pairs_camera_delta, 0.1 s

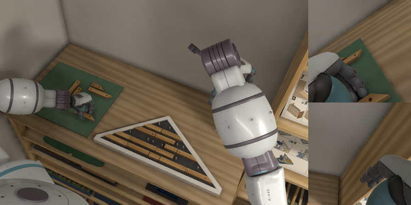R 238 -40 1104, -4 63 78, 78 -47 41, 119, tips 21 -14 152, 30 130 154, 6 130 155. L -338 56 1696, -4 63 77, -43 69 -58, 24, tips 21 -36 153, 34 -80 154, 9 -80 155. Base. Camera 1391, 3 -63 -78

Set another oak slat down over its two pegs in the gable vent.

R: position x=+0 y=-1 z=+0 | L: position x=-1 y=+1 z=+1 rotation rx=-0.2 ry=-0.1 rz=+0.1 grip=-7 thumb thumb_x=+0 thumb_y=-4 thumb_z=+0 index index_x=+0 index_y=+4 index_z=+0 middle middle_x=+0 middle_y=+5 middle_z=+0
